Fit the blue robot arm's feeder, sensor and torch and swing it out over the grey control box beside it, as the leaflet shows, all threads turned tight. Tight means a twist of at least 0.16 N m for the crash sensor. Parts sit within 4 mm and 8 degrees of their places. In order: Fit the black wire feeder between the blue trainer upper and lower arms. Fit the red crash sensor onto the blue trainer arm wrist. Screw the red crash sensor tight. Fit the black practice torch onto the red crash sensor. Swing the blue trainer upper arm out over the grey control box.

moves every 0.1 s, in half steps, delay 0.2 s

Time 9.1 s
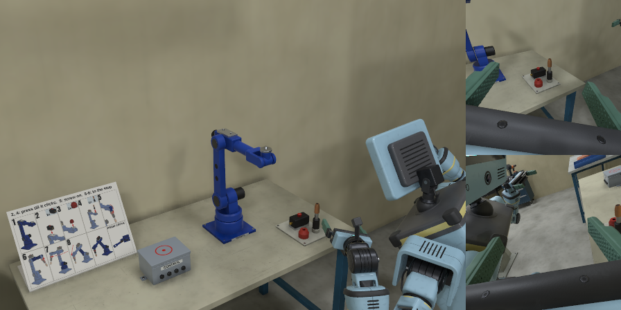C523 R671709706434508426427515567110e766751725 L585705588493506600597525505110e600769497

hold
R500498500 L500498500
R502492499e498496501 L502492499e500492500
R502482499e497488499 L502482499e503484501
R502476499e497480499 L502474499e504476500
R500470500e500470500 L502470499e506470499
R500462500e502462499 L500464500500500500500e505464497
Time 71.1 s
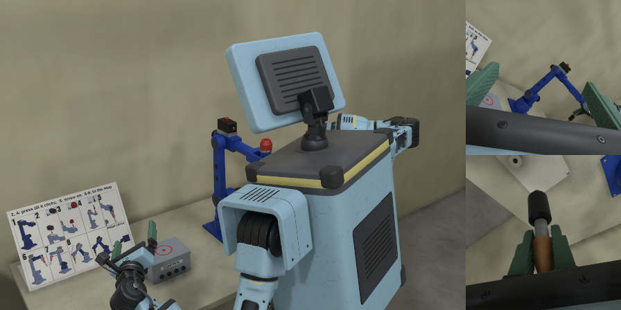C523 R571702691492593535403501475021e647647644 L430677533490481598582443498110e498720447

R447388484497470499500
R447388484498470501500
R448388485498472501500
R447388484501472502500
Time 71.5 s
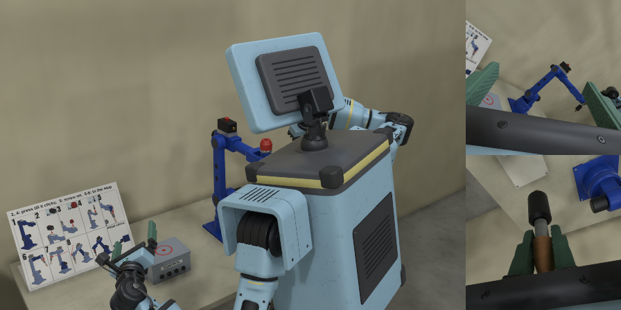C523 R560678688484594531411500454021e640644650 L430677533490481598582443497110e498720447

R446388480501470502500
R446390475501468502500
R443396466501468502500
R442402455502468504500
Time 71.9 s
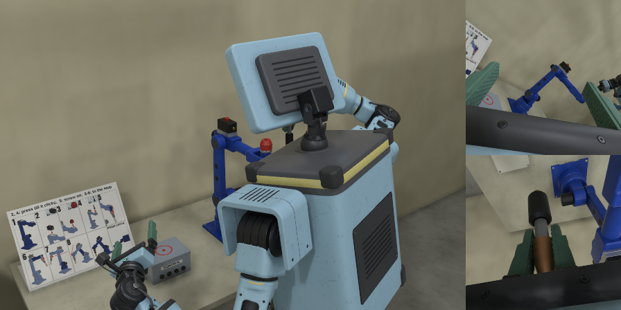C523 R547651683475594525426499432021e627639657 L430677533490481598582443497110e498720447

R439412439504466505500e444458517
R439426425504466505500
R445446416504470505500
R452466416504474505500
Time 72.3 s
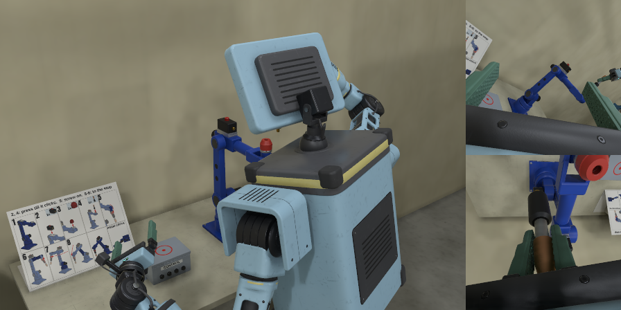C523 R535635671468592521443499418021e614630660 L430677533490481598582443498110e497720447

R462494432504480503500
R473514449501486502500
R486526471499492503500
R495528489
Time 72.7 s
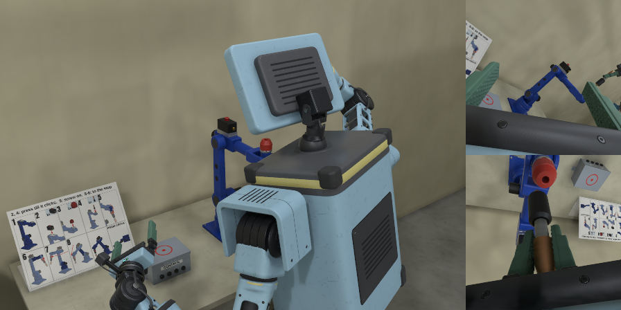C523 R527632656463591518456500410021e607627661 L430677533490481598582443497110e497720447

R499518498500498500500
R499506498
hold
R500500500
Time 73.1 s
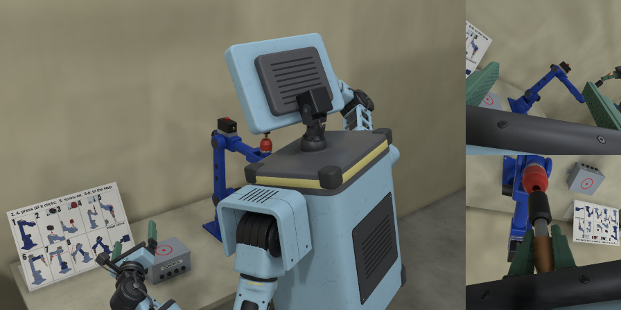C523 R526636654462591517458500409021e608629662 L430677533490481598582443497110e497720447

R501502502
R501508502
R501516502
R501520502
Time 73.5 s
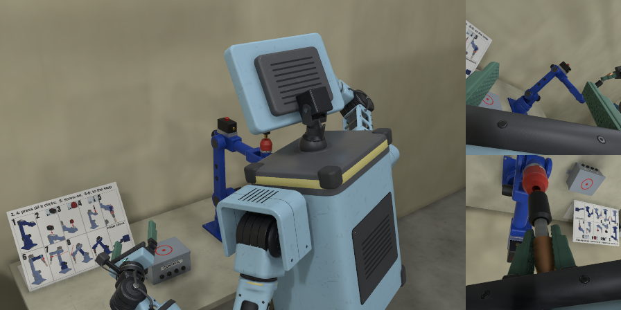C523 R526637654462591517458500409021e609629662 L430677533490481598582443497110e497720447

R501518502
R500516500
R500518500
R500518500
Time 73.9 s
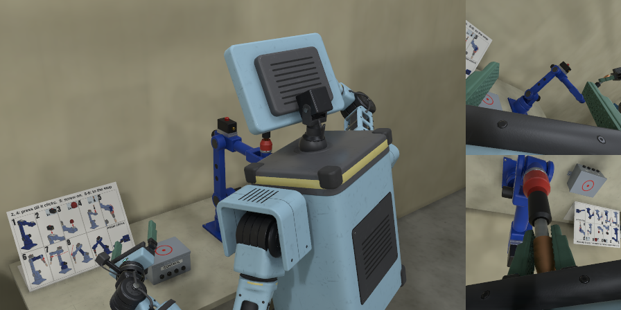C523 R526641654462591517458499409021e610631662 L430677533490481598582443497110e497720447

R500516500
R500522500499500498500
R500526500
R499518503e506502499
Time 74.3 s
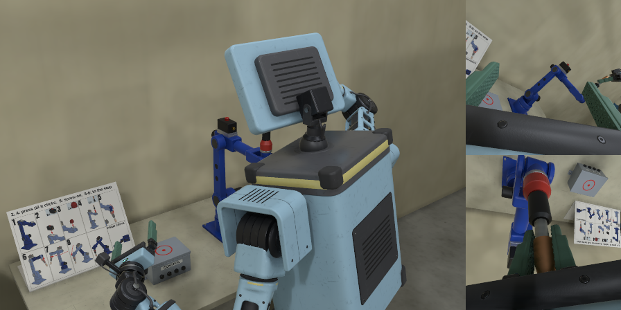C523 R526643654461590518458500409021e611632662 L430677532490481598582443497110e497720447

R499510503e504496498
R498502505
R499496503
hold
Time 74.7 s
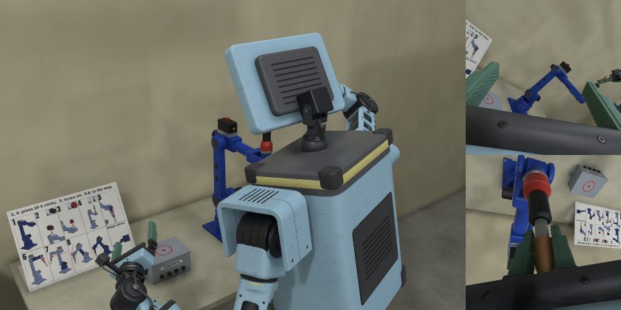C523 R526643654462591518458500409021e612631661 L430677532490481598582443497110e497720447

hold
hold
hold
R500500500500500500500
hold
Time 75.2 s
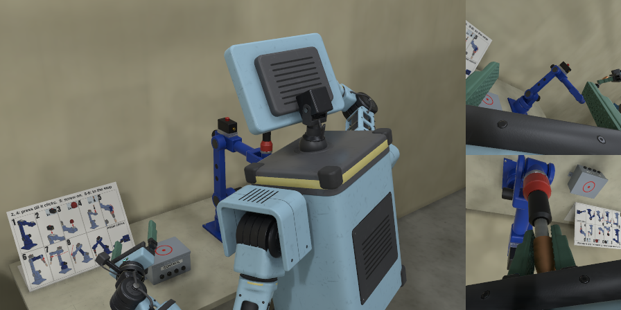C523 R526643654462591518458500409021e612631661 L430676532490481598582443497110e497720447

hold
hold
R498500501500500500529
hold
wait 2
